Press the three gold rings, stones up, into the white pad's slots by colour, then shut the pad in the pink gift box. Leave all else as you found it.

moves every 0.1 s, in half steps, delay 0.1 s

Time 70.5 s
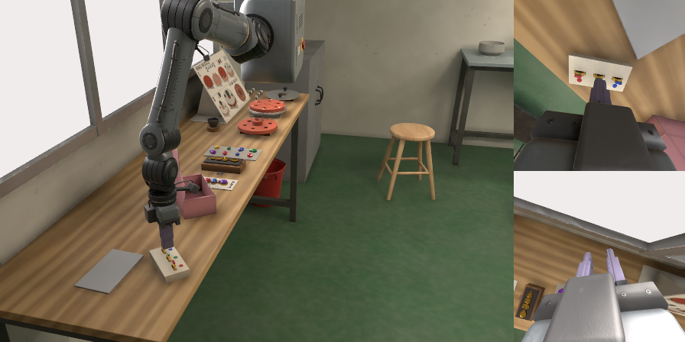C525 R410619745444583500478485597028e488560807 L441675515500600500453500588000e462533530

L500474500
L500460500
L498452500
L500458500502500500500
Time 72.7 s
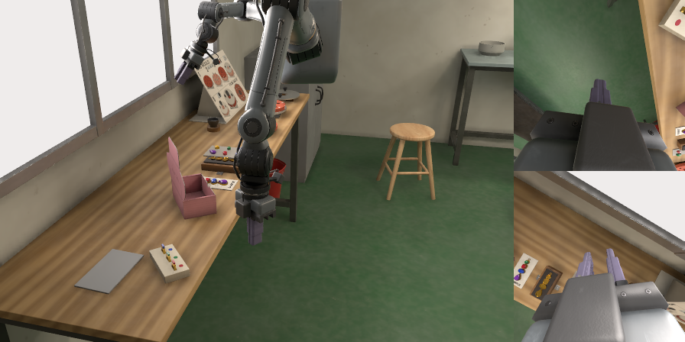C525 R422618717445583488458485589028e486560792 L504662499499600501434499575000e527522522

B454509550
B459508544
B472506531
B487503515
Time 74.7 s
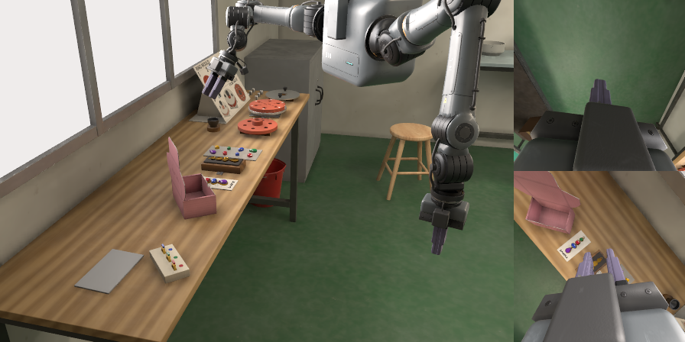C525 R456619669453583470431485571028e490560762 L605662489499600500413499550000e612522518

L457494502496500503500
L427498504489500507500
L404504505482502512500e493506495
L392514506473508519500e497520490
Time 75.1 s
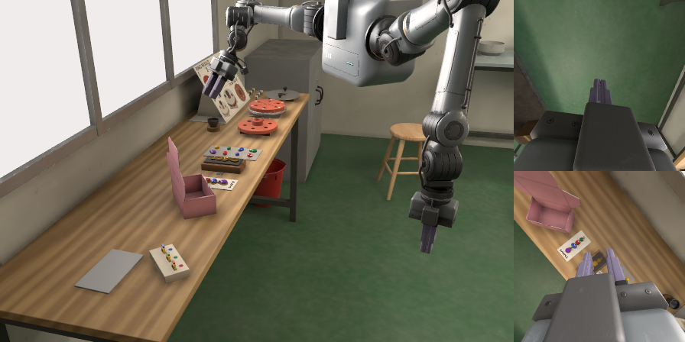C525 R456619669452583470431485571028e490560762 L593662490495600494413499550014e612522518

L386520507465512524500e508536485
L382520508456516530500e519558478
L382516508449518534500e528576475
L382512510447520533500e536604475
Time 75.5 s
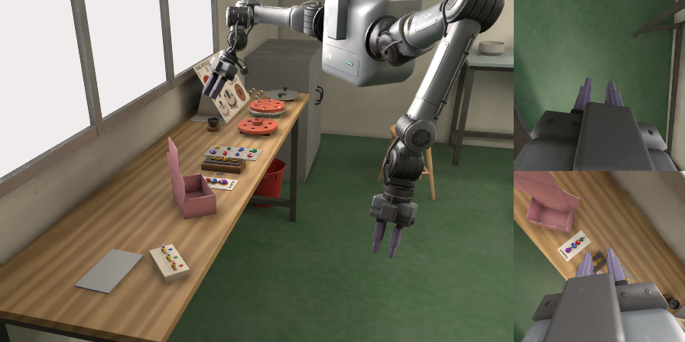C525 R456619669452583470431485571028e490560762 L567666491474591467419498559028e615534513

L383510513450520530500e551632481
L398508511457516522500e557648494
L414506507463512519500e563658514
L419502503466512516500e566674537
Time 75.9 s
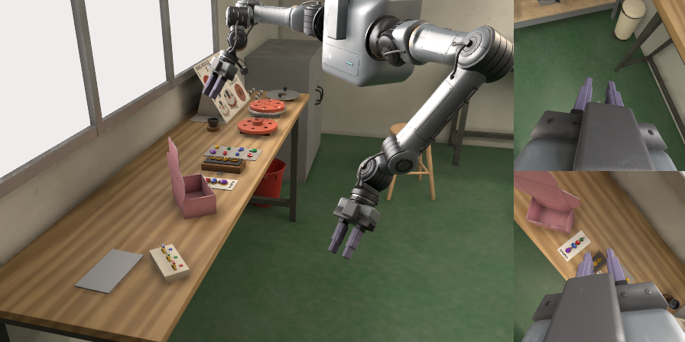C525 R456619669452583471431485571028e490560762 L544668494452568444428506569028e627565512

L404504507466514514500e539686554
L394506510468514510500
L381502516475516505500
L381500518484516500500
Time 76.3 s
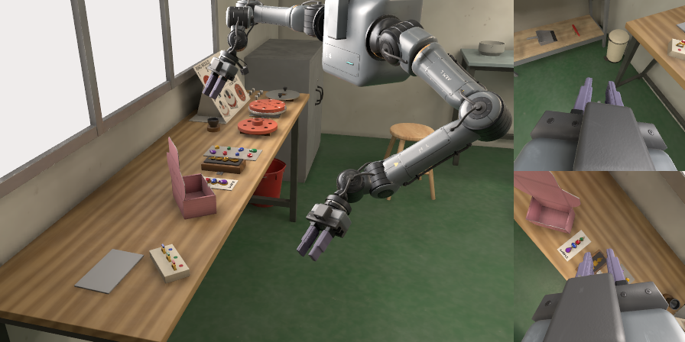C525 R456619669452583471431485571028e490560762 L522669495442550436434516573028e629600523

L384498519492516497500
L386500523499516492500
L388498523508514489500
L388496525514512486500
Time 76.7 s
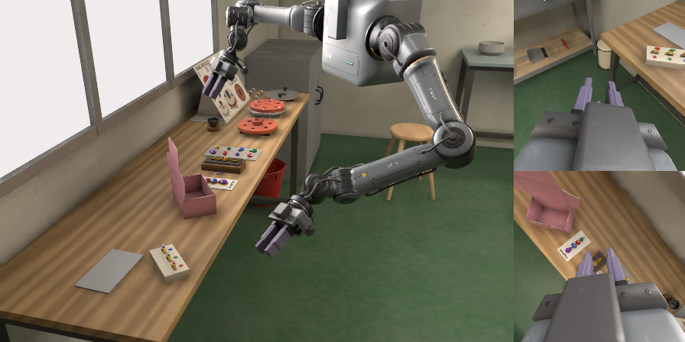C525 R456619669452583471431485571028e490560762 L497669500437550441443522579028e614614528

L392496526520510483500
L394496526527508481500e395534528
L395496528531504482500
L395496528531502480500
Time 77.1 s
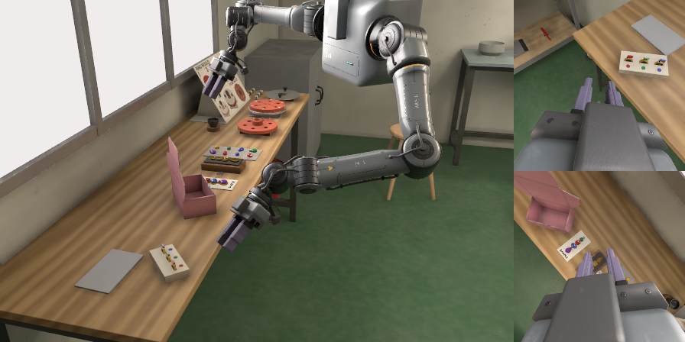C525 R456619669452583471431485571028e490560762 L472668505441567454451515586028e591622535

L397502533529502482500
L401508533526502485500
L413522529520500489500
L433530521511500491500
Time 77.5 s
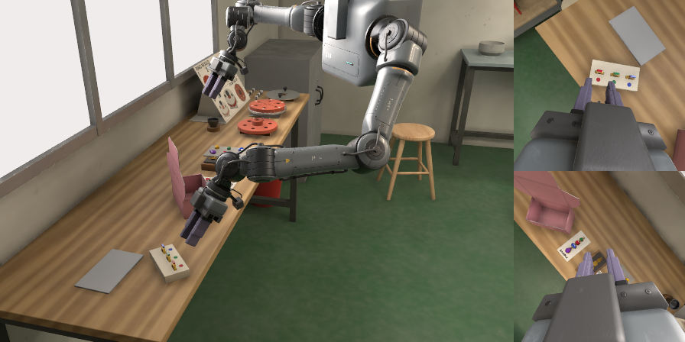C525 R456619669452583471431485571028e490560762 L450669512450581471452502588028e562619545

L460532513507500495500
L483524504
L496516499
hold
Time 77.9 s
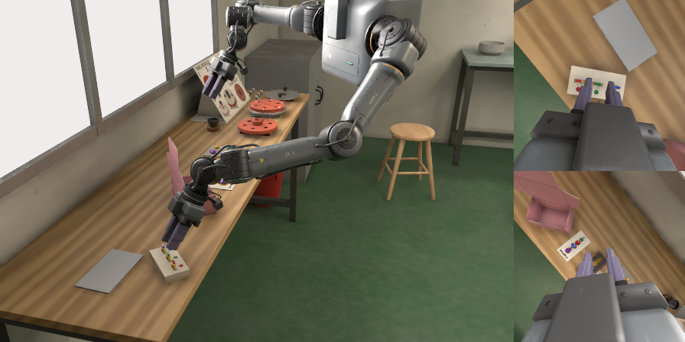C525 R456619669452583470431485571028e490560762 L442675515452584474452500588028e553615548

L500502498
hold
hold
hold
L500500500
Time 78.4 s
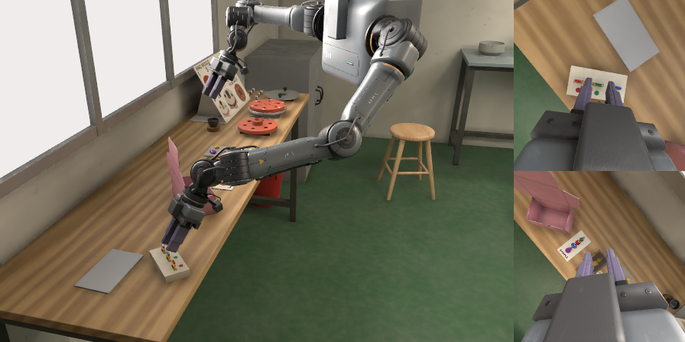C525 R456619669453583470431485571028e490560762 L442675514452584474452500588028e553615548

hold
L500502500
L500506500
L498510500
L498516500
L498520500
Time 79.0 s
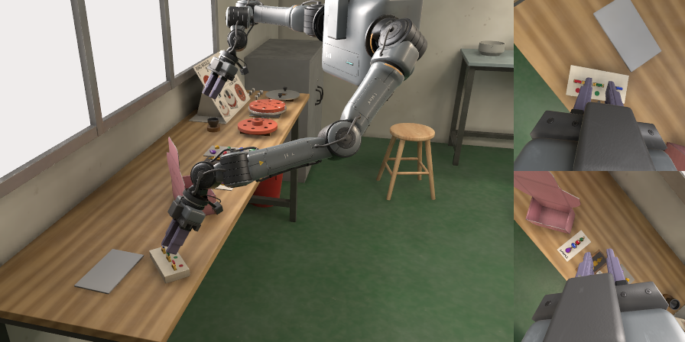C525 R456619669453583470431485571028e490560762 L441677514452584474452500588028e553615549

L500520500
L500516502
L500512500
L500506500
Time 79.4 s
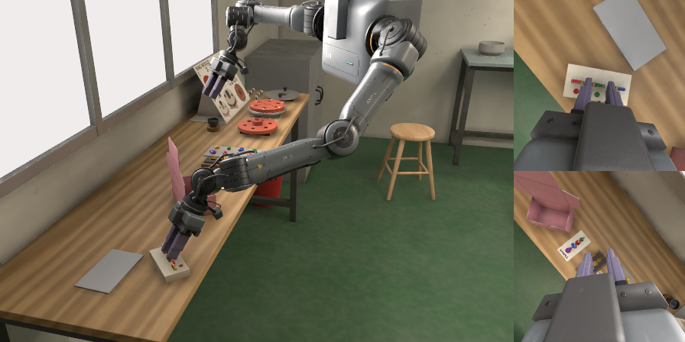C525 R456619669453583470431485571028e490560762 L441681514452584474452500588028e552615549

hold
L500502500500500500472
hold
hold
hold
